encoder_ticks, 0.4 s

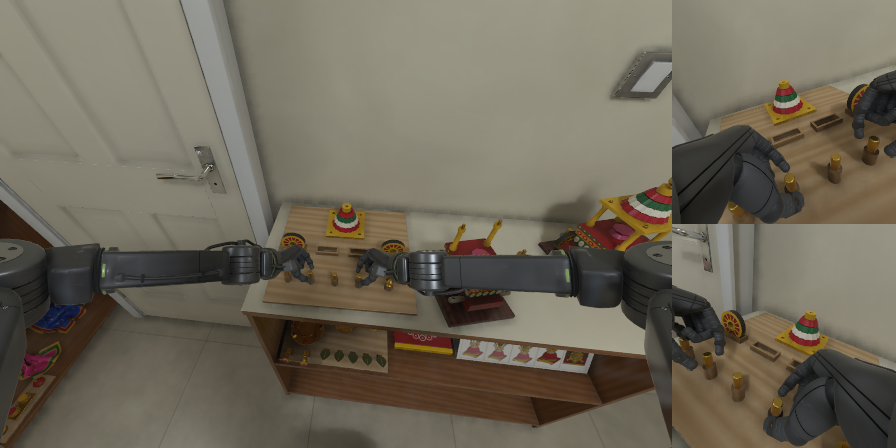R joints 77 43 -110 107 -154 31 -74, 510 -59 50, -5 50 -86, 99 10 0, 14, tips 13 20 105, 13 58 105, 5 36 63, -9 34 56, -18 33 50. L joints 77 44 -110 105 30 -29 102, 519 66 51, -6 -50 -87, -99 11 0, 15, tips 13 -20 104, 13 -59 106, 5 -36 62, -8 -34 56, -17 -33 50. Torso joints 754. Base. Head 0 45. Camera 136 0 606, 70 0 -71, 0 -100 0
2920,2543,795,3262,299,2398,1201,14,13,20,105,13,58,105,5,36,63,-9,34,56,-18,33,50,2926,2546,797,3241,2388,1718,3206,15,13,-20,104,13,-59,106,5,-36,62,-8,-34,56,-17,-33,50,754,0,0,2048,2049,2561

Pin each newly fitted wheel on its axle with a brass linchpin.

2919,2542,796,3262,298,2399,1202,6,13,26,105,13,54,105,5,36,63,-9,34,55,-18,33,49,2925,2546,798,3241,2386,1717,3207,7,13,-24,105,13,-51,105,5,-37,62,-9,-34,55,-18,-33,50,754,0,0,2048,2049,2561
